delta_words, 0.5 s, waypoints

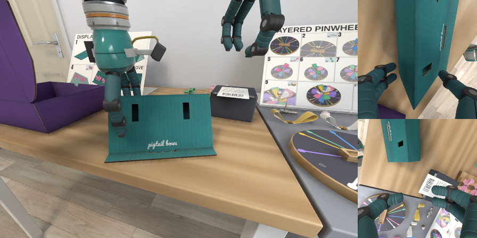R 117 -1 291, -2 98 18, -11 -18 98, 48, tips 0 -33 129, 12 32 130, -12 32 131. L -105 112 259, 0 100 7, 8 7 -99, 82, tips 0 51 145, 12 -49 147, -12 -49 147. Base. Head -24 25. Camera 171, 0 43 90, 100 0 0

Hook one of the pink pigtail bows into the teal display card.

R right 0 tipaway 0 close 1t500500500i500500500m500500500 L up 16 away 2 tipaway 0 open 3t500502500i500498500m500498500 B500500500 E502500
